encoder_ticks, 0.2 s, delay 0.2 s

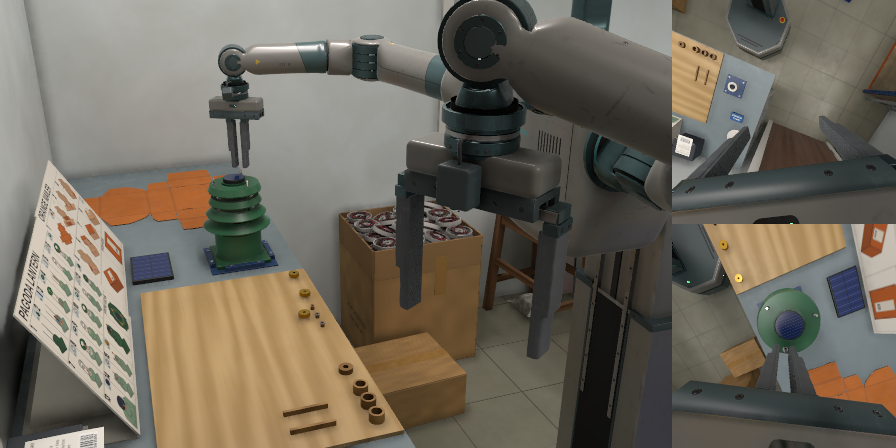R joints 104 76 -105 69 -86 90 -69, 539 -722 249, 0 0 -100, 88 -47 0, 17. L joints 126 72 -100 106 -72 110 -111, 478 476 438, 0 0 -100, -54 84 0, 128. Torso joints 764. Base. Camera 748 1001 770, -24 -90 -38, -96 27 -2
3235,2907,855,2831,1065,3075,1263,17,3483,2870,915,3258,1227,3303,790,128,764,0,0,2048

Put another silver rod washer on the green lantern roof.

3273,2949,852,3067,1063,3093,1539,17,3482,2870,915,3258,1227,3302,790,128,765,0,0,2048
